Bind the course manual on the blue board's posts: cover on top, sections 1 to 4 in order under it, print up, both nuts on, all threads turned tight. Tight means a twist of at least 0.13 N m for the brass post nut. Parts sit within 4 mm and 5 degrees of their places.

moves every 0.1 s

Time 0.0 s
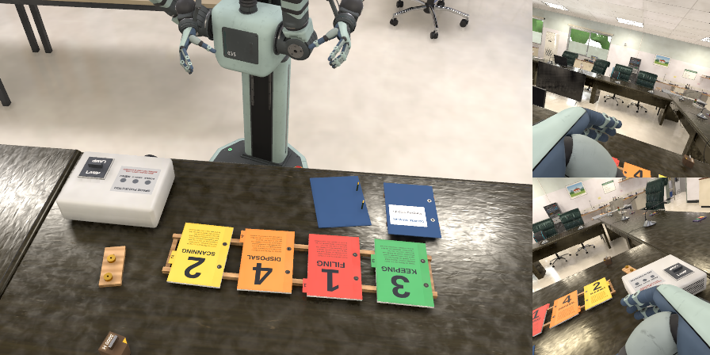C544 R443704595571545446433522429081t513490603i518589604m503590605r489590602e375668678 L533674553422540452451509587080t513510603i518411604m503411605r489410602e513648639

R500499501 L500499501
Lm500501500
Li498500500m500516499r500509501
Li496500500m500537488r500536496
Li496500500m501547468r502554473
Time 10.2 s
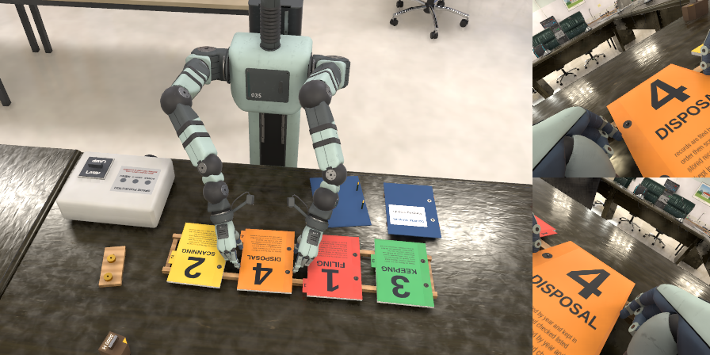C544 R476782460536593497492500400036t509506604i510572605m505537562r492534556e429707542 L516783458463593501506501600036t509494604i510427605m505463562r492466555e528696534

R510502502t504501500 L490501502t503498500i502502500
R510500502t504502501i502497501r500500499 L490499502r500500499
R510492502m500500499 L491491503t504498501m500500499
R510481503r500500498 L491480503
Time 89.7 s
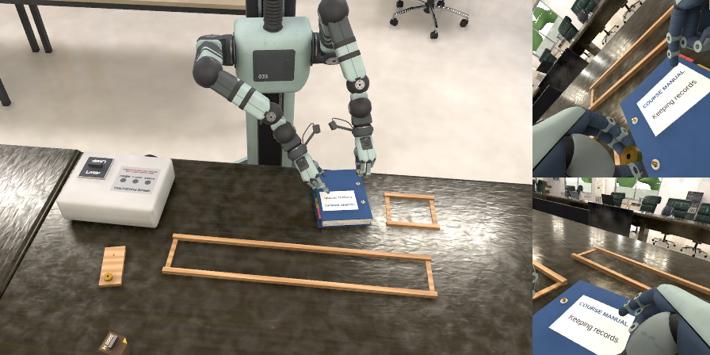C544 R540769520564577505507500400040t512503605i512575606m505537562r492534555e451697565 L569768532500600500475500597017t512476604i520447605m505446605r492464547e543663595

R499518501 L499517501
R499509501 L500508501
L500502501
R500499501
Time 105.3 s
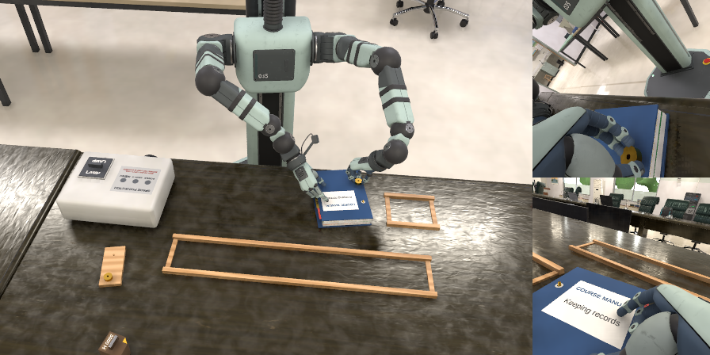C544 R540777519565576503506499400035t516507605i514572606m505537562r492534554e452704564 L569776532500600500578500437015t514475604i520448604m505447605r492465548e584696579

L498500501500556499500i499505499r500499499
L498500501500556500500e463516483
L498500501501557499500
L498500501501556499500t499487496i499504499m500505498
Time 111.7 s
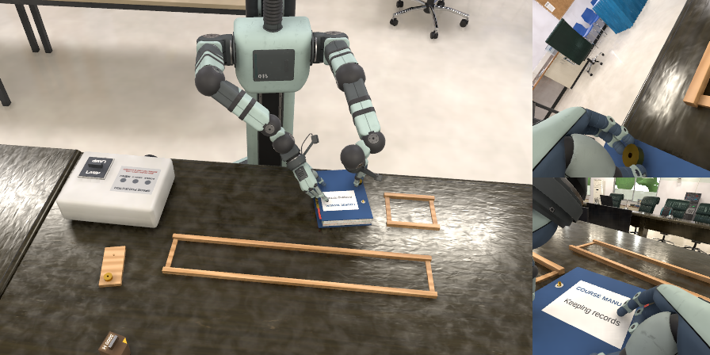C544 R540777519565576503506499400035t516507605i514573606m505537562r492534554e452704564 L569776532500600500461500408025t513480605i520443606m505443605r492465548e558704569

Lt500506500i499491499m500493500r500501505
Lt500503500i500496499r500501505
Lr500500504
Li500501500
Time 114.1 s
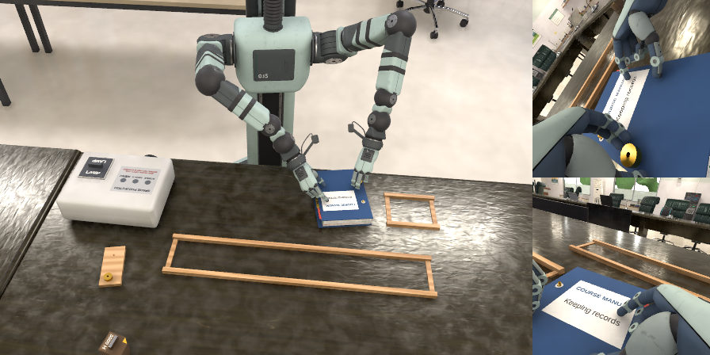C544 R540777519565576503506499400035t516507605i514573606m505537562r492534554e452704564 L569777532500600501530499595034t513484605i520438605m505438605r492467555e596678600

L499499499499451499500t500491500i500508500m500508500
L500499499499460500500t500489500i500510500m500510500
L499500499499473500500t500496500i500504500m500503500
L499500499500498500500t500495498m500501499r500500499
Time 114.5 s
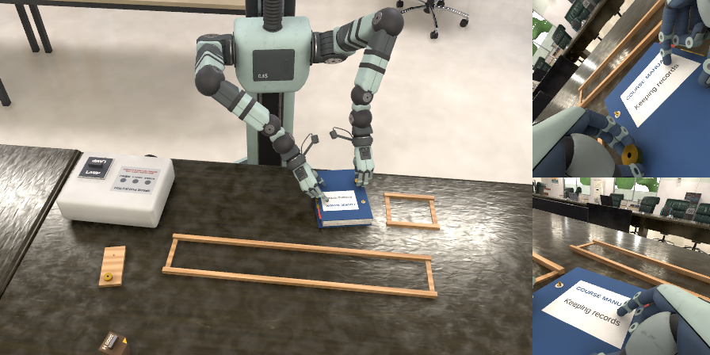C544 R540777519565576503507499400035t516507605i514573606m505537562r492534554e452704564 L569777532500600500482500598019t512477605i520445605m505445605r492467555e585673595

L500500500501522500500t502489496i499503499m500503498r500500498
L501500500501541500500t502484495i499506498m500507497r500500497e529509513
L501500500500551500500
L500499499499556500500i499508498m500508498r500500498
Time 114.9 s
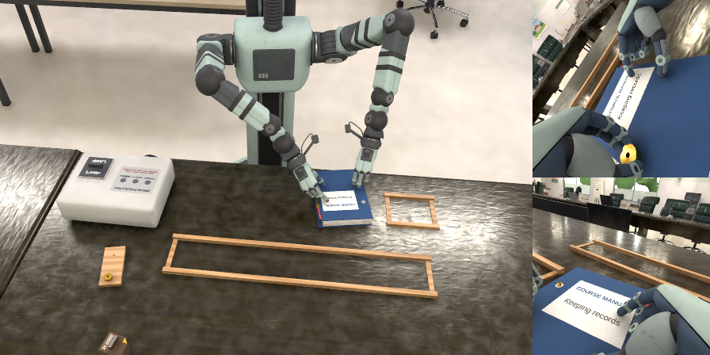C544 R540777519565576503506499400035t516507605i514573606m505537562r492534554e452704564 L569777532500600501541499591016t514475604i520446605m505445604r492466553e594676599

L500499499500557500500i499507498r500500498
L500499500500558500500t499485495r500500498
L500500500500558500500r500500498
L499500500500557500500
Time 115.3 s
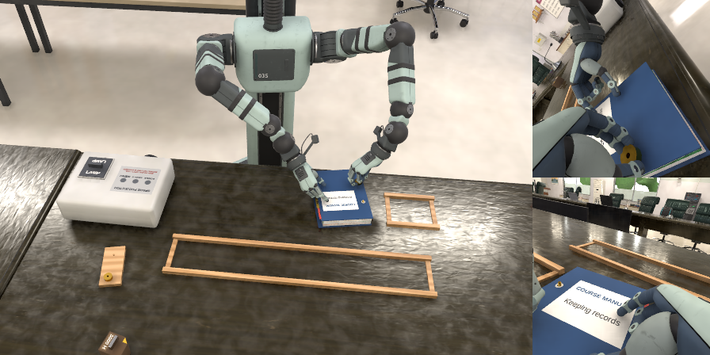C544 R540777519565576503506499400035t516507605i514573606m505537562r492534554e452704564 L569777532501600500595499531016t514475604i520447605m505446605r492466550e595683594

L499499500500557500500r500500498
L499499500500558500500
L499500500501558500500
L499500501501557500500t499485495r500499499
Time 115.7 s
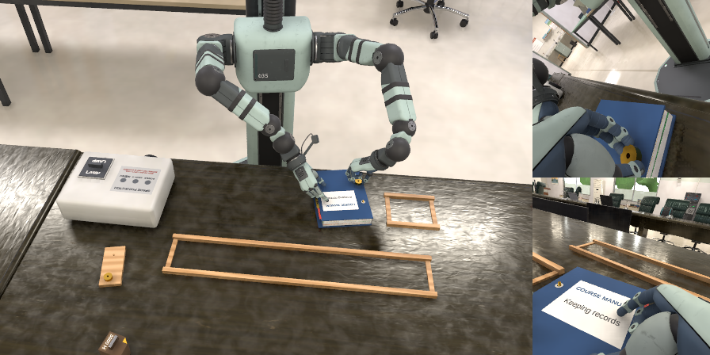C544 R540777519565576503506499400035t516507605i514573606m505537562r492534554e452704564 L570777532500600500587500451016t514475604i520447605m505446605r492466549e586694581

L499500501500557500500
L498500501500557500500
L498500501500557499500e463516484
L498500501500557499500r500499499
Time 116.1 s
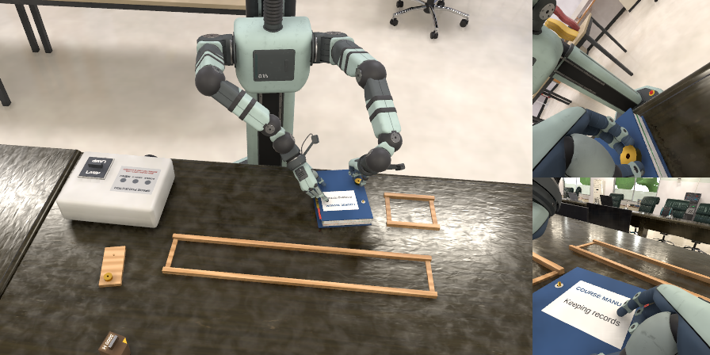C544 R540777519565576503506499400035t516507605i514572606m505537562r492534554e452704564 L570777532500600499523499403016t513475604i520447605m505446605r492465548e573703572

L498500501501555499500t499489497i500504499m500505498
L499500501501546499500t500497500i500501500m500501500r499500500
L499499501501534499500t500501500i500499500m500499500r500501501
L499499501500519500500
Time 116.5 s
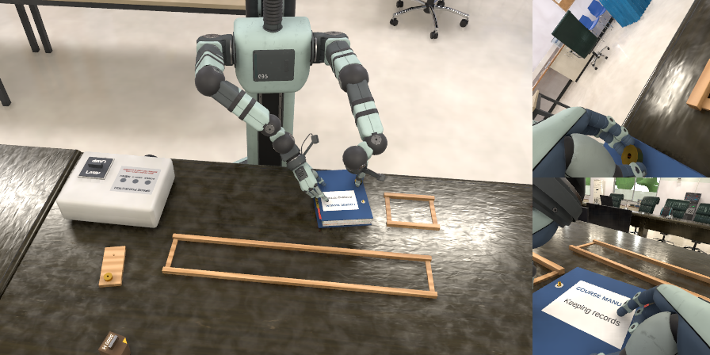C544 R540777519565576503506499400035t516507605i514573606m505537562r492534554e452704564 L569776532500600500464500407019t514478605i520446605m505446605r492465548e560705569

L499500501500507500500i500499500m500499500
Lt499500500i500499500m500499500
Lt500503500i500497500m500496500
Lt499507500i500493500m500492500r500500502
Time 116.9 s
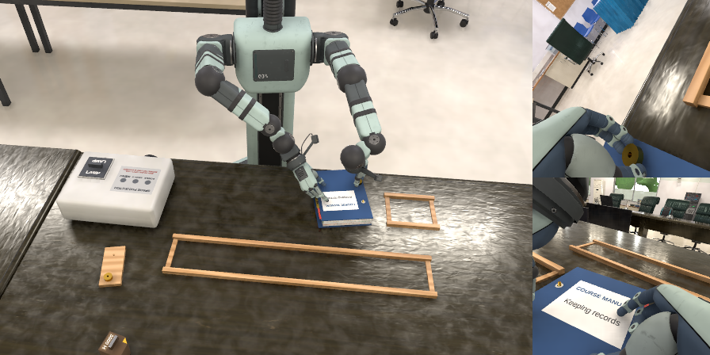C544 R540777519565576503506499400035t516507605i514573606m505537562r492534554e452704564 L569777532500600500462500408023t513479605i520443605m506443605r492466548e559705569

Lr500501505
hold
Li500498500r500500504
Lr500500503
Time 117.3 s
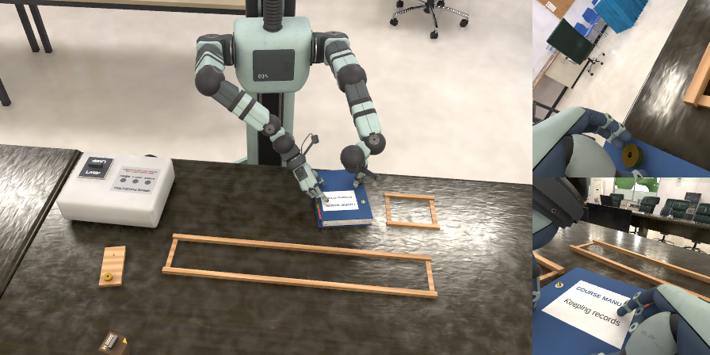C544 R540777519565576503506499400035t516507605i514573606m505537562r492534554e452704564 L569777532500600500462500408034t513484604i520438605m506437605r492466554e559705569

L501500501500501500500
L501500501500494500500
L500500501500482500500
L501500501500467500500
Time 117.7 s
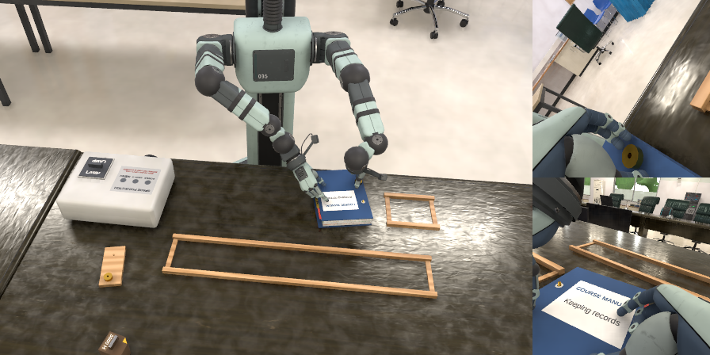C544 R540777519565576503506499400035t516507605i514573606m505537562r492534554e452704564 L569777532500600500478500402035t513485604i520437605m506437605r492467555e561705570

L501500501500453500500
L501500501499446501500
L500500501499444501500
L500500501500444500500
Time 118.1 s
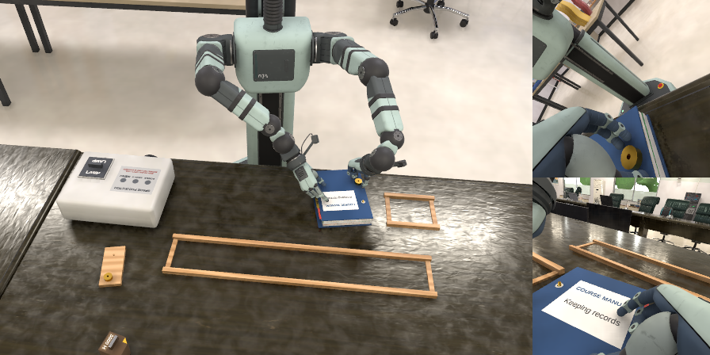C544 R540777519565576503506499400035t516507605i514573606m505537562r492534554e452704564 L569777532500600500554500416035t513485604i520437605m506437605r492467555e575702574

L500499501500444500500
L499499501500445500500
L499499500499445501500
L500500500499444501500
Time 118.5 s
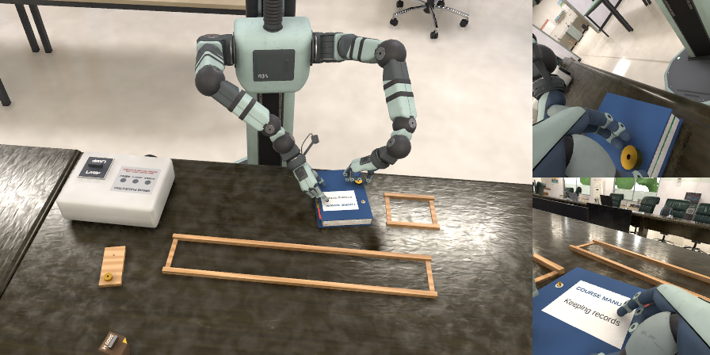C544 R540777519565576503506499400035t516507605i514573606m505537562r492534554e452704564 L569777532500600500599500483035t513485604i520437605m506437605r492467555e588692583

L500500500499444500500
L500500500500444500500e521478530
L500499499499445500500
L500499499499445500500
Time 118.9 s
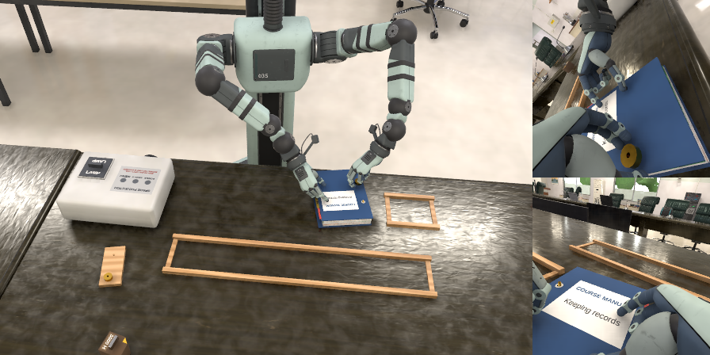C544 R540777519565576503506499400035t516507605i514573606m505537562r492534554e452704564 L569777532500600500579500561035t513485604i520437605m506437605r492467555e597682596

L500499500499445500500
L499500499499444500500t500496500i500503500m500503500
L499500499499446500500t500493500i500506500m500507500
L499499499499450500500t500490500i500509500m500510500
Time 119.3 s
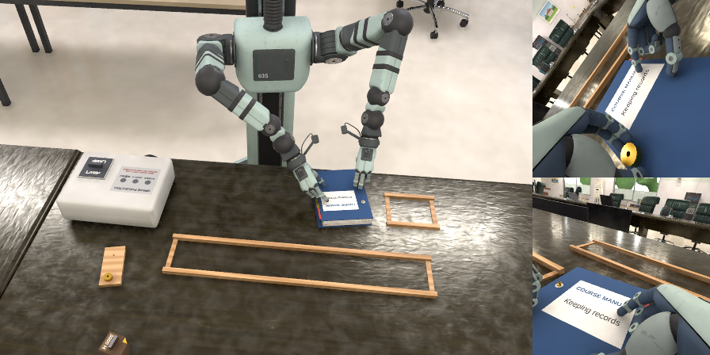C544 R540777519565576503506499400035t516507605i514573606m505537562r492534554e452704564 L569777532500600500511500599026t513480604i520441605m506442605r492467555e593675599

L499499499499460500500t500489500i500511500m500511500
L499500499499478500500t500497499i499501499m500501499
L500500500500504500500t501493498i499502499m499502498r500499499
L501501500501527500500t503486495i499504498m499505497r500500497
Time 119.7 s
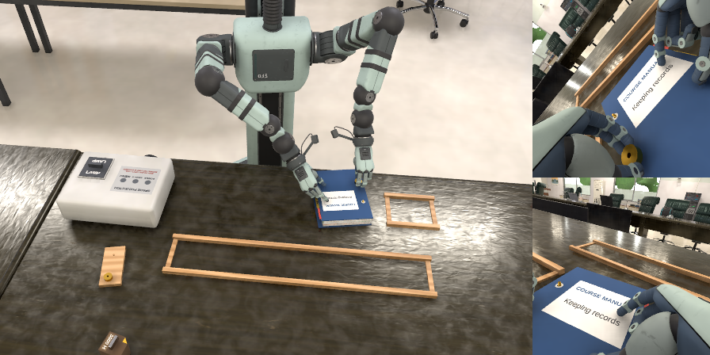C544 R540777519565576503507499400035t516507605i514573606m505537562r492534554e452704563 L569777532500600500494500600018t513475604i520445605m505445605r492466555e586673595

L501500500501543500500t502486495i499506498m500507497e535514514
L500499500500551500500t501485495i499508498m500508497r500500498
L500499500500555500500t499486496r500500498
L499499500500557500500r500500498
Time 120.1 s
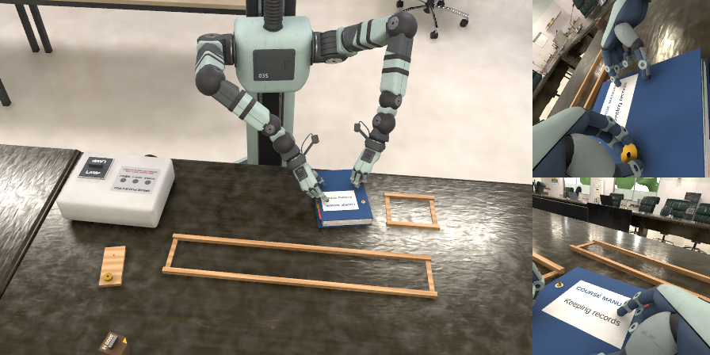C544 R540777519565576503506499400035t516507605i514573606m505537562r492534554e452704564 L569777532500600500564499577016t514474604i520446605m505445605r492466551e597679599

L499500500500557500500i499507498r500500498
L499500500500556500500
L499499501500556500500r500500498
L499499501500556500500
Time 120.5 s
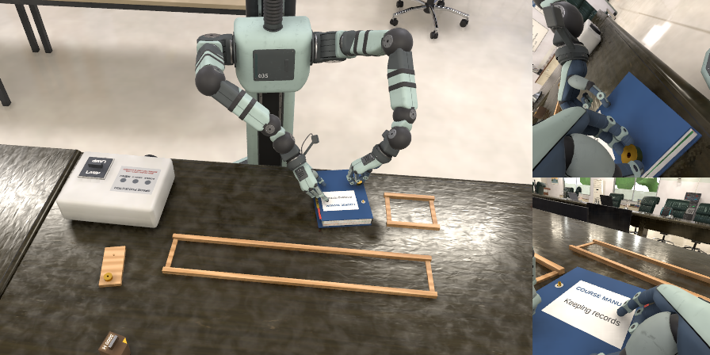C544 R540777519565576503506499400035t516507605i514573606m505537562r492534554e452704564 L569777532500600499600500505016t513474604i520446605m505446605r492466549e593686590

L499500501501556500500
L499500501501556499500r500499499
L499500502501556499500
L499500502501556500500
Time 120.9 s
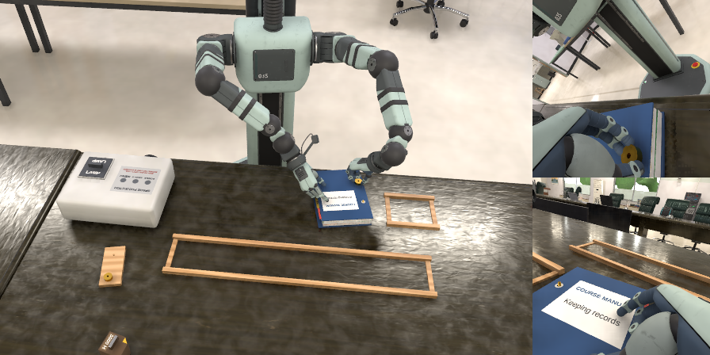C544 R540777519565576503506499400035t516507605i514573606m505537562r492534554e452704564 L569777532500600499571500429016t513475604i520447605m505446605r492465548e582698578

L499500502501555500500
L500500501500556499500t499485495i499505499m500507498r500499499e462513485
L499500501500556499500
L499500501501551499500t499491497i499503499m500504499
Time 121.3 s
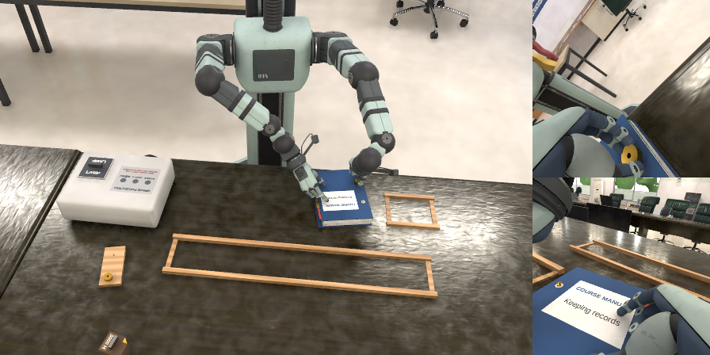C544 R540777519565576503506499400035t516507605i514573606m505537562r492534554e452704564 L569777531500600500496500400016t513475604i520447605m505446605r492464547e568704571

L500500501501542499500t500499500i500501500m500501500r500501501
L500500502500529499500t500501500i500500499m500500499
L500500502500514500500i500499500m500499500
L500500501500504500500t499500500
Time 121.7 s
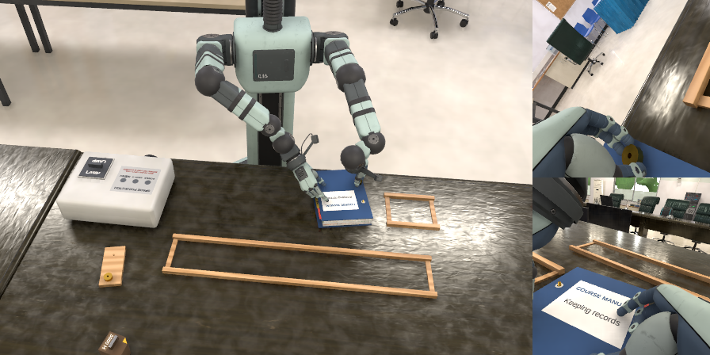C544 R540777519565576503506499400035t516507605i514573606m505537562r492534554e452704564 L569777532500600500461500408019t514477605i520446605m505445605r492465548e558705569

Lt499500500i500499500m500498500
Lt499504500i500496500m500496500
Lt499508499i500492500m500493500r500500503
Lr500501505
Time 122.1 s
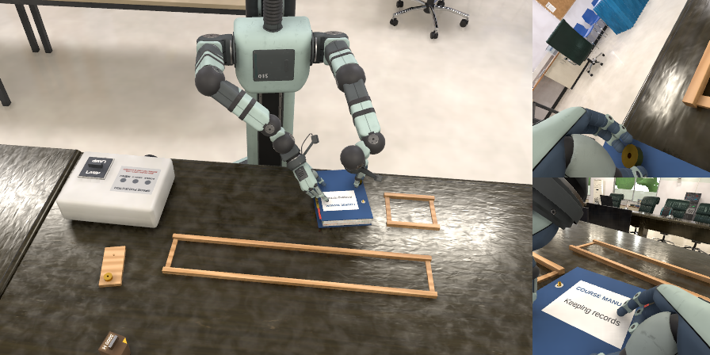C544 R540777519565576503506499400035t516507605i514573606m505537562r492534554e452704564 L569777532500600500461500408030t513482604i520440605m505440605r492466550e558705569

Lt500504500r500501505
Lm500498500r500500504
L500500501
L499500501500499500500
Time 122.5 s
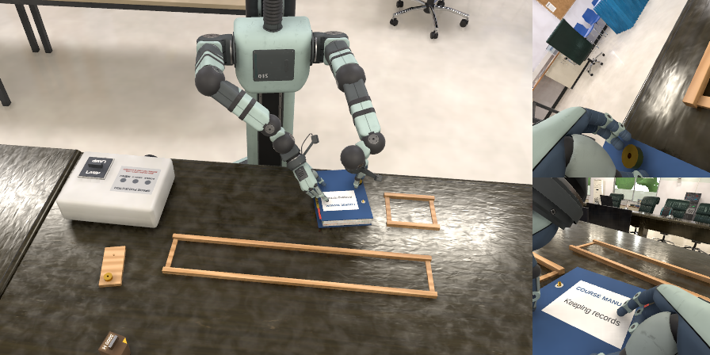C544 R540777519565576503506499400035t516507605i514573606m505537562r492534554e452704564 L569777532500600500462500408035t513485604i520437605m505437605r492466555e558705569

L499500501500490500500r500500501
L500500501500477500500
L501500501500464501500
L501500501499454501500
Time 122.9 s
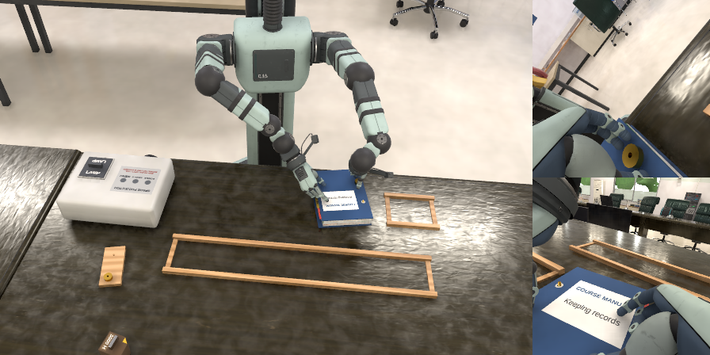C544 R540777519565576503506499400035t516507605i514573606m505537562r492534554e452704564 L569777532500600500500500400035t513485605i520437605m505437605r492466555e564704570

L501500501500450500500
L500500501500450500500
L500499501500450500500
L500499501499450500500
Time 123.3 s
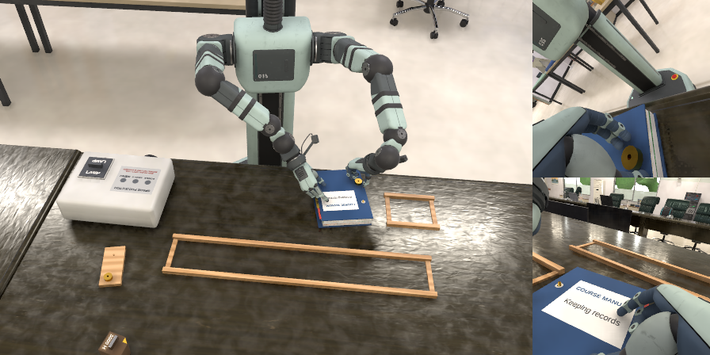C544 R540777519565576503507499400035t516507605i514573606m505537562r492534554e452704564 L569777532501600500568500427035t513485605i520437605m505437605r492466555e578700575

L500499501499450501500
L500500501500450501500
L500500500500449500500
L499500500499450500500
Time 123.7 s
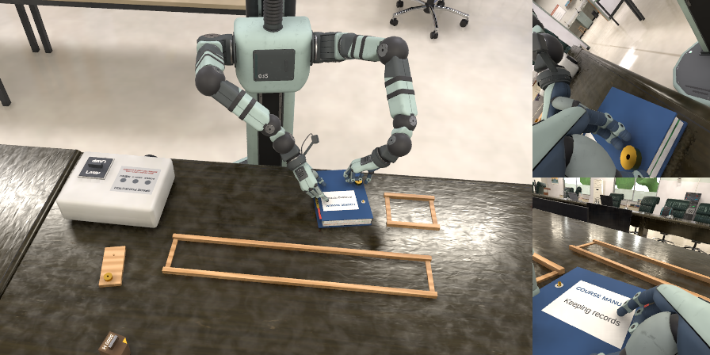C544 R540777519565576503507499400035t516507605i514573606m505537562r492534554e452704564 L569777532501600500600500494035t513485605i520437605m505437605r492466555e590691585

L499499500499450500500
L500499500499450500500
L500499499499450500500e515485525
L500500499499450500500
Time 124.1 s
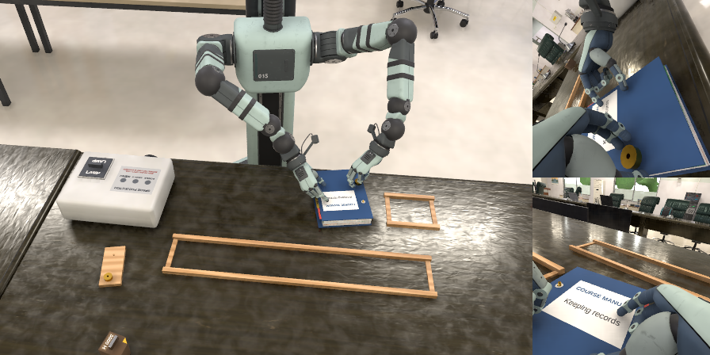C544 R540777519565576503506499400035t516507605i514573606m505537562r492534554e452704564 L569777532500600500578500563035t513485605i520437605m505437605r492466555e597682597

L500500499500450500500
L500499499500449500500t500498500i500501500m500501500
L499499499499449500500t500494500i500504500m500505500
L499499499499451500500t500491500i500508500m500508500
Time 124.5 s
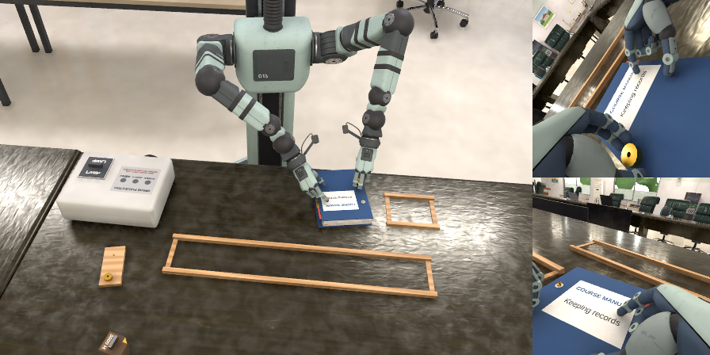C544 R540777519565576503506499400035t516507605i514573606m505537562r492534554e452704564 L569777532500600501515499599029t513481605i520440605m505440605r492466555e594676599

L499499499499459500500t500489500i500510500m500510500
L499500499499471500500t500494500i500506500m500505500
L499500500499495500500t500496499i500501500
L500501500500519500500t502489496i499502499m500503498r500500498
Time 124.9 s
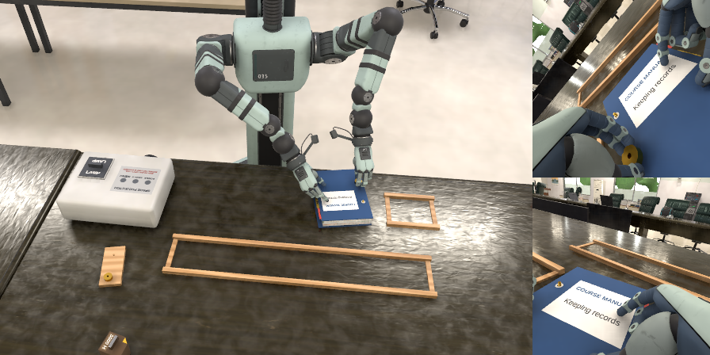C544 R540777519565576503507499400035t516507605i514573606m505537562r492534554e452704564 L569777532500600500489500599018t512476605i520445605m505445605r492466555e585673595

L501501500501539500500t503484494i499505498m500506497
L500500500501551500500t502485495i499507498r500500497
L500499500500556500500t501485496i499509498m500507498
L499499500500557500500r500500498
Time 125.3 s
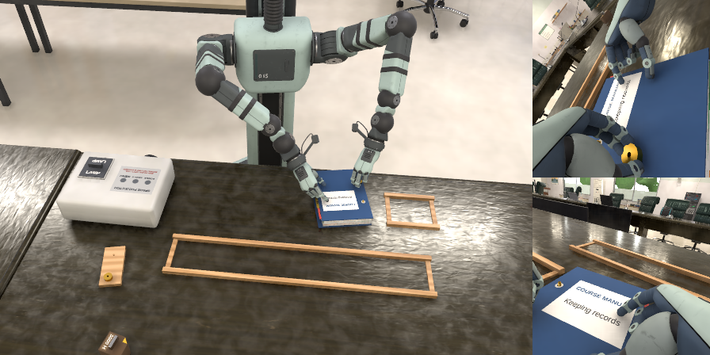C544 R540777519565576503506499400035t516507605i514573606m505537562r492534554e452704564 L569777532500600500559500581016t514474604i520445605m505446605r492466552e596678600

L499500500500557500500t501485495r500500498
L499500501500556500500r500500498
L499500501500556500500
L498500501500556500500r500500498
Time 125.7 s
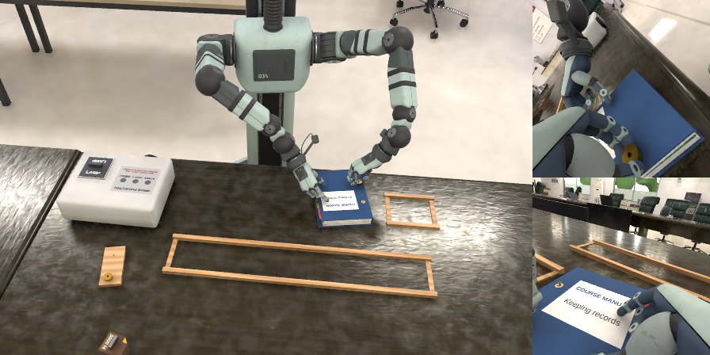C544 R540777519565576503506499400035t516507605i514573606m505537562r492534554e452704564 L569777532500600499599500511016t514475604i520446605m505447605r492466550e594686591

L498500502501556500500
L499500502501556499500
L499500502501557499500t500484495r500499498
L499500502501556499500
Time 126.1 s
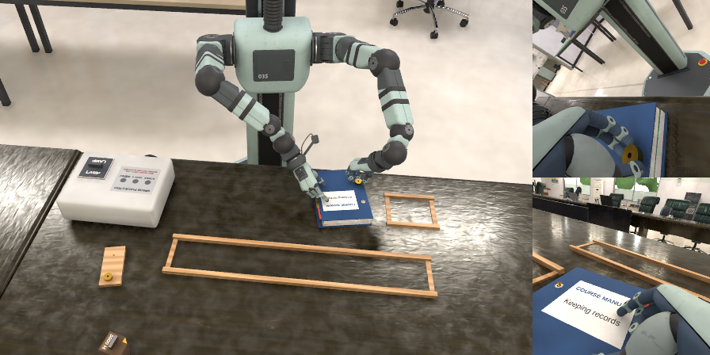C544 R540777519565576503506499400035t516507605i514572606m505537562r492534554e452704564 L569777532500600499575500434016t513475604i520446605m505447605r492465548e583697578

L499500502501555499500
L499500502501555499500
L499500502500556499500i499507498r499499500e462510487
L500500502500554499500t500488496i499505498m500504498
